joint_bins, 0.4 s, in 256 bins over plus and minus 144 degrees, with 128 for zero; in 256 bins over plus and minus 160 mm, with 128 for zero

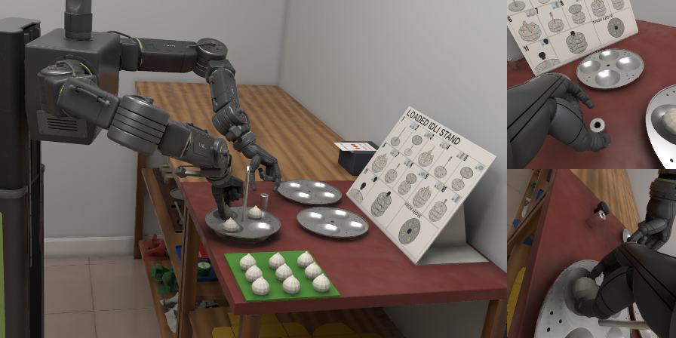R joints 97 54 -120 122 69 -29 -3, 444 -119 37, 20 -5 -98, 25 97 0, 19, tips 12 17 104, 13 59 105, 5 37 55, -8 35 50, -18 34 45. L joints 91 31 -112 109 35 -52 122, 537 0 62, 6 -47 -88, -99 -14 0, 27, tips 13 -12 104, 13 -66 105, 5 -37 63, -8 -34 56, -18 -33 50. Torso joints 715. Base. Camera 463 -1672 703, 2 94 -33, 100 1 9

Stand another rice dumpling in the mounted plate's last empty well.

130 129 129 129 131 126 127 91 128 121 128 128 136 128 128 127 130 128 128 130 128 128 129 128 128 128 128 128 128 128 84 128 128 128 128 128 128 128 128 128 128 128 128 128 128 128 128 128 128 128
